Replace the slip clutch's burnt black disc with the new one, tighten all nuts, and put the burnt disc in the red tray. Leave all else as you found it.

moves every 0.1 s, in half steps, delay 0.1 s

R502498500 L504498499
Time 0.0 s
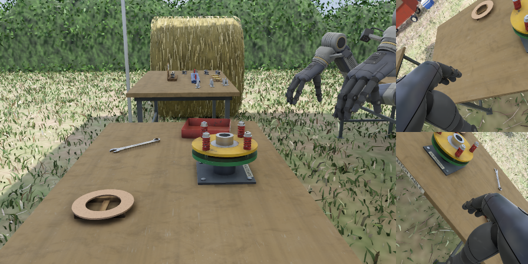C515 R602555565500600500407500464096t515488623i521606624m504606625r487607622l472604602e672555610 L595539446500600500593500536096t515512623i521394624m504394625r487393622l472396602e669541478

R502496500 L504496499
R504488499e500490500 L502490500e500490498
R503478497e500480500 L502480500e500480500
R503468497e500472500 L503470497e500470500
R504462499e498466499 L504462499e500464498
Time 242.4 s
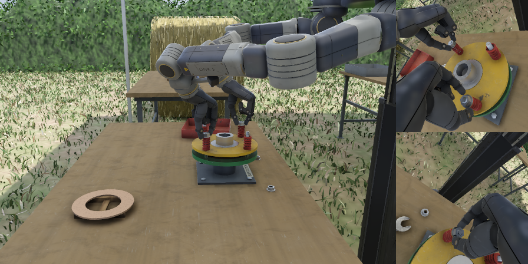C515 R536562515500600500600500508005t515533624i515561625m507544569r490541561l478540556e540498579 L507563485501600501432501426014t515474624i515433625m506456574r490460566l478461560e548508420

R501502504500482502500 L502498500498516500500
R501502504500496502500t502507498
hold
R501502504t501505499i500496499 L500500502500504500500t501495500i500504500
Rt500501500i500499500 L502500501500516502500
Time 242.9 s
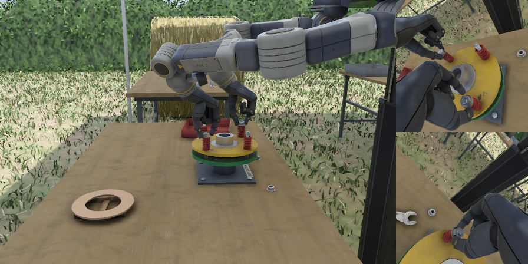C515 R536562515500600500597500524005t515533624i515561625m507544569r490541561l478540556e538497574 L507563485500600500422501437014t515474624i515433625m506456574r490460566l478461560e544504426

R501502504500502500500t500499500i500501500 L502498501499522502500t500495500i500504500
R501502504500508500500t500498500i500502500 L502498501498508500500t500501500i500504500
R501502504500524500500t500496500i500503500 L502500501500480500500t500499500i500501500
R502502501500562500500t500496500i500504500e516510548 L504500499500442500500t501493498i501505498m500500499r500500499l500500499e523512443
R504500499500592500500i500504500 L503500497500414500500t501491498i501505498m500500497r500500497l500500497
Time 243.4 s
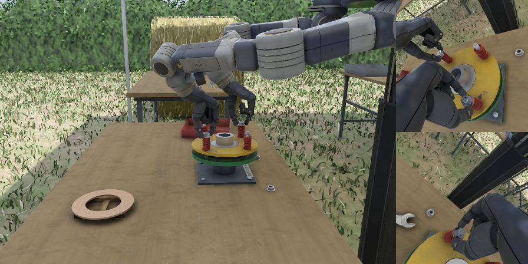C515 R536563516500600500600500509010t514529625i515565625m507544569r490541561l478540556e539498575 L507563485500600500424500435009t515471625i515437625m506456574r490460566l478461559e544504427

R504498499498604500500i500502500e538514589 L504500499500404500500t501491498i501505499l501500497e547516414
R502498501498606500500t501498500m500500502r500500501l500500501 L504498501500402500500i501505499m500500497r500500497
R503498503500606500500t501499500m500499503r500500502l500499502e554506588 L504500501500402500500t502493498i500505499m500500497r500500497l500499498e550500428
R502500501500602500500m500499503r500499503l501499503 L502500501502406501500m500500497r500499498
R502500501500592500500m500500502r500499503e551488564 L502500501502416501500e532474455
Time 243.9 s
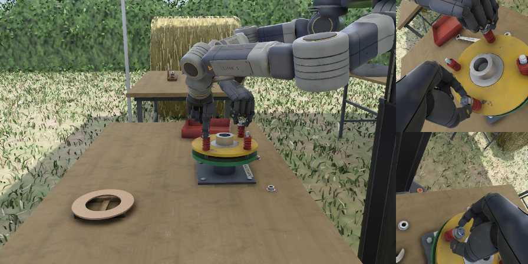C515 R536563516500600501562500422014t515526625i515567625m507543571r490541563l478540557e550500599 L507563485500600499504499400005t514468624i516439625m507456570r490460561l479460555e557507405

R502498500498582500500m500500502r500500502 L502500501502424500500
R500498500498574500500e531466536 L502500501500430500500t503493498
R502500500500566500500m499501502r500500501e518448522 L502500501500438500500t504491498i501505498e502478493
R502500501500560502500e505430505 L502502501500444500500t504490498i501506498m500500499r499500499l501500499
R502500500500558502500 L502502501500446500500t504489497i501507498m500500498
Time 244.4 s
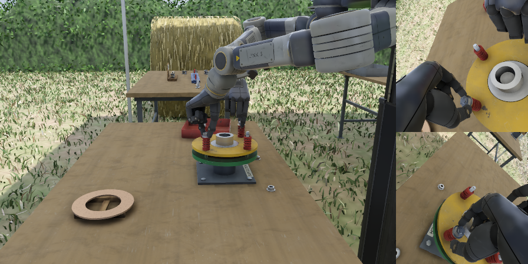C515 R536563516500600501494501400014t515526625i515568625m506543574r490540566l479539559e560492611 L507562485500600500565500424005t514468624i516439624m507456568r490459561l478460555e562498397

R502498500500556500500e499464496 L502502501500448498500t504488497i501508498r500499498l500500499
R504498499498554499500i499499500e509522512 L502502501500450498500i501510497m500500498l500499499
R502500501498554500500e516576517 L500502502500450500500t504487496i502512496r500499498l500499498e488512511
R500500502500556500500l500500501e517606512 L500502502498448500500t504486496i502513496m500499498
R498498500500568500500i500499500 L502502501498436499500t504485495i502514495r500499498
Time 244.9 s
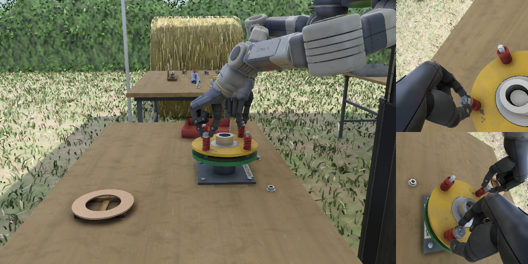C515 R536563516500600500445500416015t515526625i515568626m506544574r490540566l479539559e562490613 L507562485500600501593501463004t514467624i516440625m507456566r490458558l478459553e559500400

R498500500500584502500 L502502501500422498500
R498498499500596502500 L500502502500412498500t505484495m500500498l500500499
R500498498500602502500e447578408 L502502501498406499500e451526588
R502498501500578502500 L502502501498402499500
R502500501502536501500 L502502501498400499500e464526597
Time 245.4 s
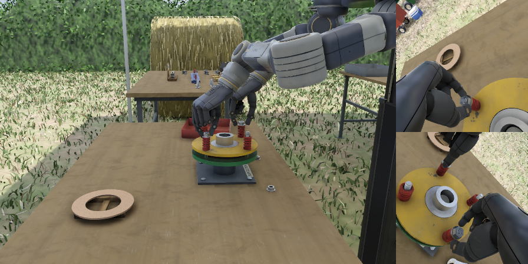C515 R536562516500600499401500483015t515526625i515568626m506544574r490540566l479539560e557516601 L507562485500600501592500539004t514466624i516440625m507455563r490457557l478459551e550507416

L504502501498426499500
L504502501498466499500
hold
hold
hold
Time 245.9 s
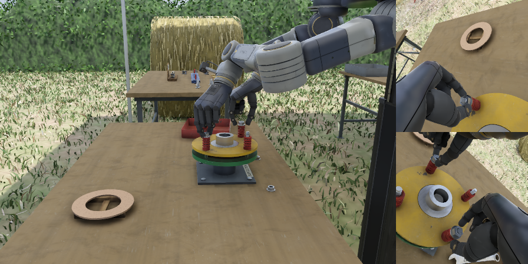C515 R536563516500600500400500492015t515526625i515568626m506544574r490540566l479539560e554519596 L507562485499600501567500574004t515466624i516439625m507455563r490457557l478459551e545511429

Rt500502500i500498500 L502502501t505485495r499500499
R500498500t500506500i500494500 Lt502493498i501507498
R501498498i500494500 L502502501500502498500t500501500i500499500r501500500
R501498498500494500500t500505500i501493500 L502502501500506498500t500502500i500498500r501500501
R502500500500480500500t500501499i500496499 L502502500500518498500t500503500i500498500
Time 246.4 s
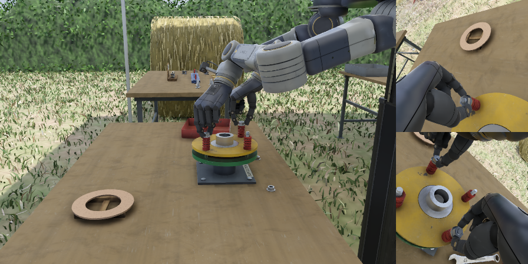C515 R536562516500600500400500491008t515531625i515564626m506544574r490540566l479539560e554519596 L507562485499600501568500573006t514467624i515438625m507455563r490457556l478459551e545511429

R502500500500446500500t501508498i501491497m500500499r500500499l500500499e529462559 L502502500498548499500t500504500i500497500e510486458
R504500499500414500500m500500497r500500497l500500497 L504500499498576500500
R504502501500404498500e544420578 L506498499500584500500e530476421
R504502501500406498500m500500497r500500497l500500498 L503498497500582500500t501502500m500501503r500501502l500501501
R504502501500418498500i501492498m500500497r500501498l500501498e509406527 L501500498500572500500m500501505r500502503l500500503e535480434
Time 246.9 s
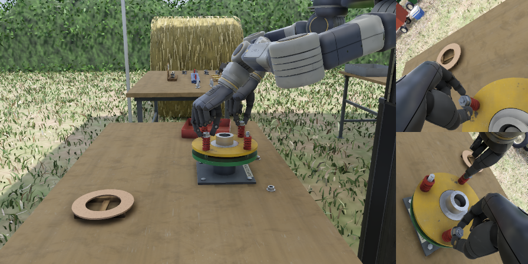C515 R536562516500600501426501432006t516533624i515562625m506544572r490540563l479539557e562507610 L507562485500600500597500524012t514471624i515434625m507455563r491457557l478459551e549507417

R504502501500432498500e493408504 L500498498502560500500
R502502501500440500500 L502498500502552500500t500501500r500502503l500500503
R502502501500442500500 L502498500500552500500i500499500m500500502r500502503l500500503
R502502501500438500500e492512494 L502498501500554500500r500501503l501502504e516494482
R502502501500436498500 L502498501500556500500m499500502r499499504e518476473
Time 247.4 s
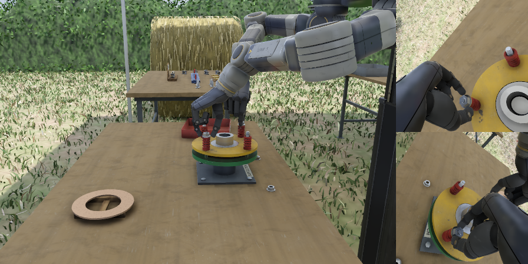C515 R535562515499600501480501402005t516533624i515562626m506544569r490541561l478540556e561488612 L507563485500600499595500468013t515473624i515433625m507456568r491461562l478459556e557502403

R502502501500434498500 L502498500502556500500m499500502l501501503e513456478
R502502501500432498500 L500498498502558500500m500500502r500500502
R504502501500430500500 L500500500500560502500m500500502r500500501
R504502501500428500500e462522454 L502498500500562502500m500500502
R502502501502426500500 L502498500500564500500m500500502
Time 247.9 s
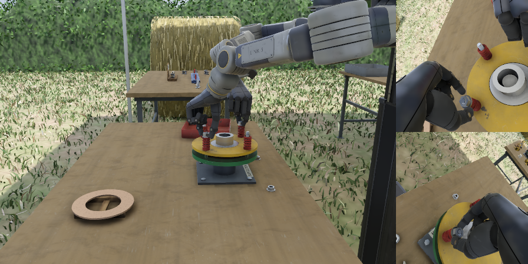C515 R536562515499600499543500410005t516533624i515562626m506544569r490541561l478540556e556498607 L507563485500600500564500423013t515473624i515433625m506457571r490460566l479461560e561495398

R502502501502424500500e454504437 L502498501500568500500m500500502e499566513
R503502503502420500500 L503500503500572500500m500500502e492580527
R503502503502410500500 L504502501500582500500
R502502501502398500500e455494408 L504500501500584500500
R502502501502394501500 L503498503500554502500
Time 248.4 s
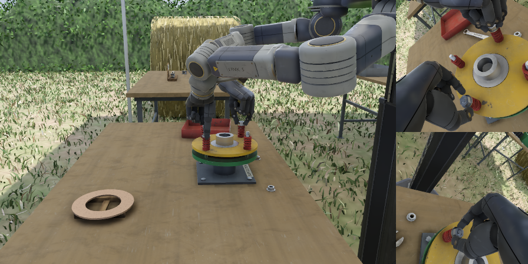C515 R536562515500600499594499467005t515532624i515561626m506544569r490541561l478540556e545499590 L507563485500600500500500400013t515473624i515433625m506457574r490460566l479461560e559508403

R503502503502400501500e468480411 L502498501500520502500
R502500501502438501500
R500500502502478501500
Rt499507498
R501502504t498508497i501492497m500500499r499500499
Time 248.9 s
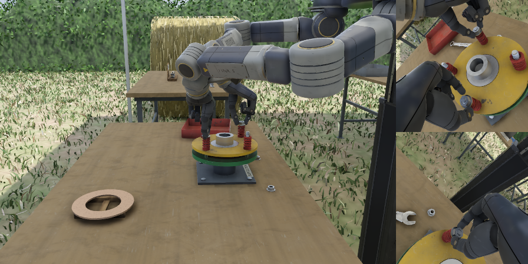C515 R536562515500600499597500524005t516532624i515561625m506544569r490541561l478540556e538496574 L507562485500600501483501401013t515473624i515433625m506457574r490460566l479461560e556509407

hold
hold
Rt501504499i501496499 L502500501500486500500t500497500i500503500
R500500502500502500500t501500500i500500501r501500500 L502500501500470500500e511496485
R502500501500508500500t501498500i500501500 L502498500500466500500t500497500i500503500
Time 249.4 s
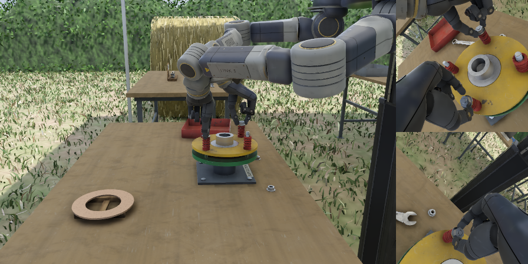C515 R536562515500600500597500524006t514532624i516561625m506544568r490541561l478540555e538496573 L507563485500600500491500400011t515472624i516434625m506457574r490460566l479461560e556509406

R502502501500518500500t500497500i499502500m500500501 L502498500500466500500t500502500i500503500
R502502501500552500500t500496500i499504499 L500500502500466500500i500503500
R502500501500588502500t500496500i500504500e526518572 L500500502500468500500t500501500i499499500
R500500502500604502500i500504500e535514586 L502500501500468500500t501493499i501505499m500500499r500500499l500500499
R502498501498606500500e545508590 L502498501500468500500t501492499m500500498r500500498l500500498e507482486
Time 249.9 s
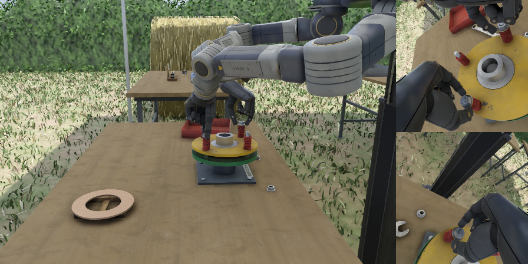C515 R536562516499600501597501475013t514527624i515566625m506544569r491541561l478540555e541498583 L507563485500600500523500403011t515472624i515436625m506457574r490460566l479461560e560508401

R504498501498604500500 L502498501500474500500m500500497r500500497l500500497
R502498501498602500500m500500502r499500502l500500502e555498581 L502498501500478500500t500494499i500505499m500500497
R502498501498590500500 L502500500500462500500r500499498l500499498e506494492
R502498501500578500500t501500500m500500502 L502502500498440500500t501494499i500504499m500500498r500499498
R502500500500570500500i500499500m500500502r500500502l500500501 L504502499498432500500t502493499i500504499
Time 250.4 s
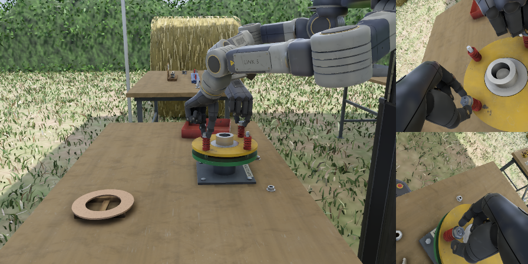C515 R536562516500600500537500407015t514526624i515568625m506544571r490541563l478540557e555498605 L507562485500600500553500415005t514469624i516440625m506457570r490459562l478460556e562504398

R502500500498564500500m500500502r500500502l500500501e526464529 L502502500500436500500
R502500500498560500500m500500502r500500502e511436512 L502502501500440500500
R500500500500558500500 L502502501500442500500
R502498500500556500500r500499501l501499501 L502502500500444500500
R504498499500552500500e499472494 L502502500500448500500
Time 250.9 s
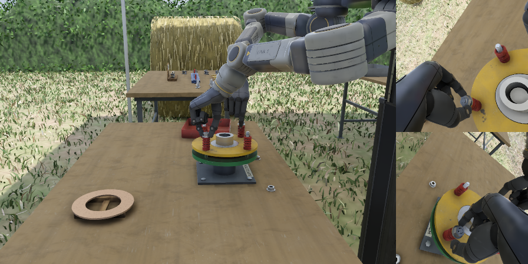C515 R535562516500600501479501402015t515526624i515568625m506544574r490541565l478540558e560484611 L507562485500600500591500459005t513468624i516440625m507457569r490459561l478460556e560503400

R506500499500550498500e507538513 L502500501500448500500
R502500500498552500500e513584519 L502502501500448500500
R498498500500556502500e511600512 L502502501498446499500t504494498
R498498500500570502500 L502502501500432498500
R498498500500586500500 L500502502500416498500
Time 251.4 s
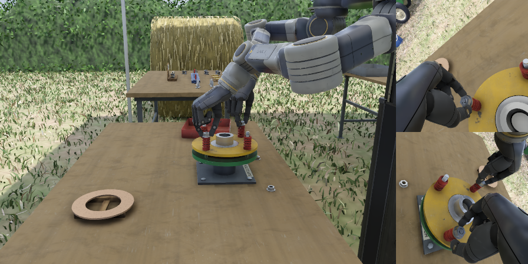C515 R536562516501600500434501425014t515526624i515567625m506544574r490540566l479539559e562495613 L507562485500600500600500509005t514468624i516439625m507457569r490459561l478460556e554508408

R500498498500598500500 L502502501500404498500t504493498i501505498l501500499e461524592
R500498498500600502500 L502502501498400499500
R500500500500570502500 L502502501498432499500t504490498i501508498m500499498r500499498l500500499
R502502501502528501500 L502500501500472500500t504489497l500500498
L504500501500494500500t504488497i501509497m500500498
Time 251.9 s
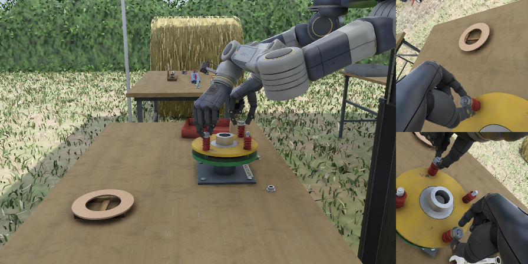C515 R535562516500600499400500491014t515526624i515567625m506544574r490540566l479539559e554516597 L507562485499600500568500574005t514468624i516440625m507456568r490459560l479460555e546515429

Lt504487496i502511496m500500498r500499498
Rt500501500i500498500 L502502501t503489497i501510497
R502500500500498500500t500504500i500495500 Lt501496499i501504499m500499500r499500500
R502500500500494500500 Lt500501500i500499500m500500501r500501501
R502500500500490500500i500495500 L502502500500506498500t500502500i500498500
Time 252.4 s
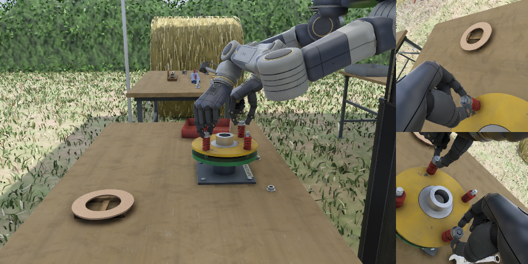C515 R536562516500600500400500491011t515529624i515565626m506544574r490540566l479539559e553516596 L507562485499600500567500574005t515467624i516439625m507455566r490458559l479460553e546515430

R502500500500484500500t500503501i500499500 L502502500500514498500t500504500i500497500
R502500500502454500500e522464548 L502500500500546500500t500504500i500497500e509484459
R504500499501418498500t500501500i500496499 L502500500500582500500
R504500501500406498500t500506498i501490498m500499499r500500499l500500499e545422575 L504498499500594500500e534476413
R504500501500410500500i502489497m500499497r500500497l500500498 L504498499500590500500i499499500m500500502r500500502l500500502
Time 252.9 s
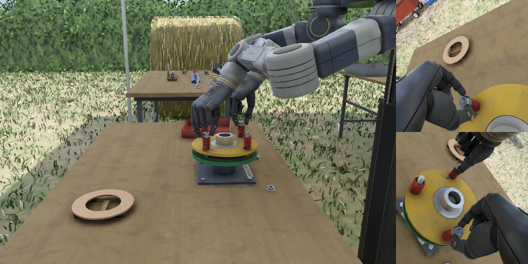C515 R536562516501600501415501448009t516530625i515564626m506544574r490540566l479539559e558509606 L507563485500600500593500538012t514472624i516435625m507456567r490459559l479460553e549512421

R504500499498418500500t500507498i502487497l500500497 L501498498500582500500m500501503e540480428
R504500501498430499500t500505499i502488497m500500497r500500497 L501498498502570500500t501501500i500499500m500501505r500500503
R504500501500438498500m500500497r500501498l501501498 L502498500502562500500i500499500r499500503l500500502e530478454
R502502501500442500500 L502498501502558500500
R503502503500440500500t500505498i501491497e498538500 L502498500500560500500m499500502r500500502l500500502e518464471
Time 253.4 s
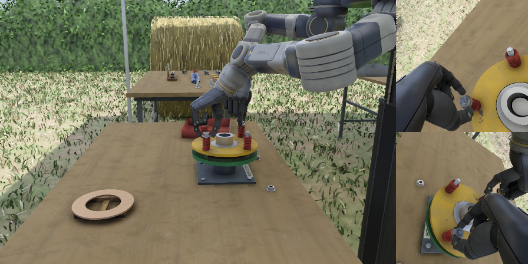C515 R536562515500600501468501405006t515532624i515561626m506543569r490540562l479540555e561487612 L507563485500600500595500469013t515473624i515433625m507457572r490459563l478460556e558507403

R503502503500434498500 L502500500500566500500r500500502l500500502e513456476
R503502503500430498500 L502498500500568500500m500499502
R504502501500430498500 L500498500502566501500r500501501
R504502501502432500500 L500498500500566502500r500501501l501501501
R503502503502434500500e462516456 L502498501500566500500
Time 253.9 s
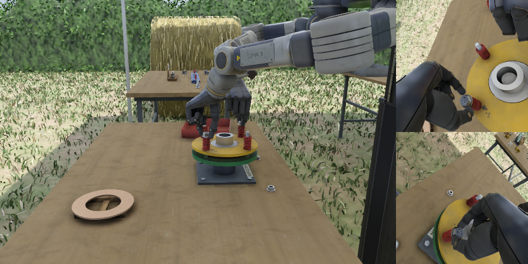C515 R536562515500600500529500404006t515532624i515561625m506543569r490541561l479540555e558498609 L507563484500600500560500420013t515473624i515433625m506456574r490459565l478460558e562499397

R503502503502430500500 L503498503500572500500e489552523
R503502503502418500500 L503498503500584500500e481570542
R503500503502408500500 L502500501500592500500
R503502503502402500500e450496413 L502502501500600500500
R500502502502398500500 L502500501500604500500
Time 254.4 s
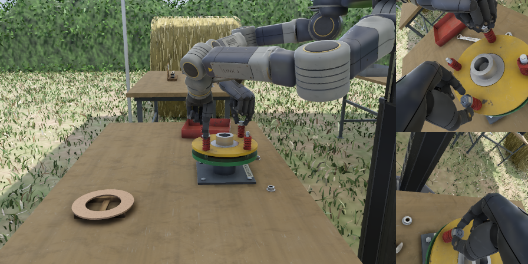C515 R536562515500600500587500451006t515532624i515561625m506543569r490541561l479540555e547501594 L507563484500600500487500401014t515473624i515433625m507456574r490460566l479461559e558511405

R500500502502394500500e460484405 L502498501500606500500e439472595
R502500501502404500500 L502498501500596502500e445464594
R500500502502444501500 L502496501500556502500
R500500502500482502500 L504498499498518500500
hold
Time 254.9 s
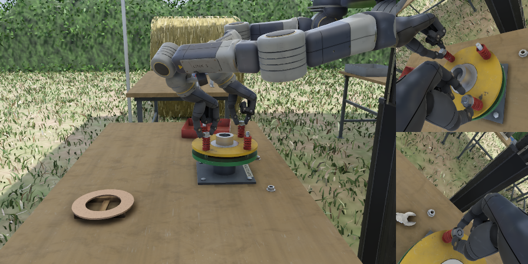C515 R536562515500600500597500524006t515532624i515561625m506543569r490541561l479540555e538497574 L507562485500600501422501437014t515473624i515433625m507456574r490460566l479461559e545505426

hold
hold
Rt501506499i501493499 L500500502500500500500i500499500
Rt501503499i501497499 Lt500497500i500504500
Rt500499500i500500499 Li500504500
R502502501500506500500t500498500i500501500 L502498501500494500500t500497500
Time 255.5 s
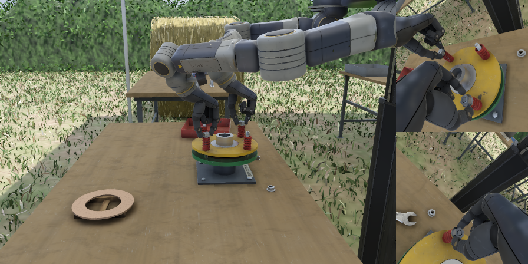C515 R536562515500600500597500524006t515531624i516561625m506543569r490541561l479540555e538497574 L507562485500600500422500437011t515472624i515434625m507456574r490460566l479461559e544505427

R502500501500520500500t500497500i500502500 L504498501500482500500t499497500i500504500
R502500501500554500500t500497500i500503500e512508540 L504500499500446500500e524510447
R502500500500588500500 L502500500500412500500t500502500i500504500
R504500499500602500500t500499500e535514584 L502500500500396500500t502496499i501505499m500500499
R504500501498604500500 L502498500500394502500t502493499i501506498m500500497r500500498l500500498
